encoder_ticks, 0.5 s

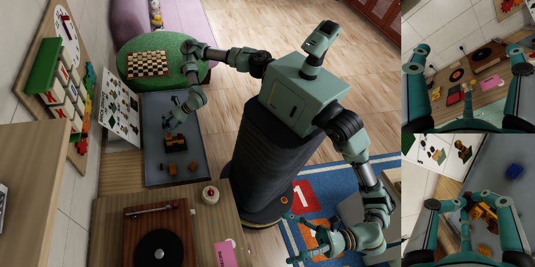R joints 73 68 -103 132 52 -100 -43, 472 -396 156, 61 -33 -72, -63 35 -69, 19, tips 0 -12 140, 20 4 143, -20 3 143. L joints -16 44 38 121 -91 55 -142, 449 379 348, 84 -53 -7, -53 -85 3, 142, tips 0 82 147, 71 -41 147, -71 -41 147. Torso joints 372. Base. Camera 802 335 1138, -36 -47 -80, -82 57 3
2882,2820,874,3550,2638,907,1563,19,0,-12,140,20,4,143,-20,3,143,1861,2554,2482,3430,1013,2669,430,142,0,82,147,71,-41,147,-71,-41,147,372,0,0,2048

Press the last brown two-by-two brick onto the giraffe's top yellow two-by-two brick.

2855,2769,870,3553,2594,913,1551,5,0,1,132,-12,-6,123,12,-7,123,1861,2553,2482,3431,1013,2669,430,142,0,82,147,71,-41,147,-71,-41,147,372,0,0,2048
